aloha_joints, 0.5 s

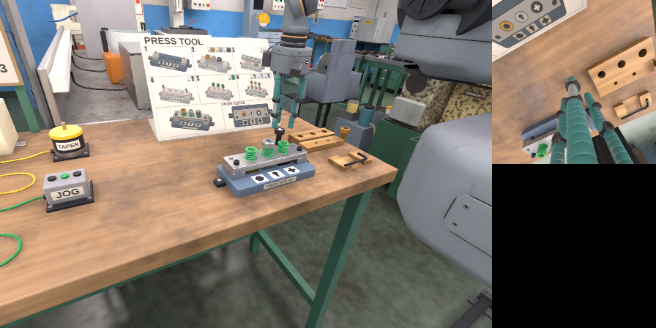R joints -23 38 50 91 -11 46 -41, 609 -49 75, 0 0 -100, 24 -97 0, 40. Torso joints 843. Camera 49 396 335, 74 -45 -50, -48 -87 7
[-0.393, 0.659, 0.872, 1.582, -0.200, 0.796, -0.721, 0.31, 0.843]

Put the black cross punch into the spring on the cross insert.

[-0.394, 0.658, 0.923, 1.573, -0.185, 0.745, -0.713, 0.31, 0.843]
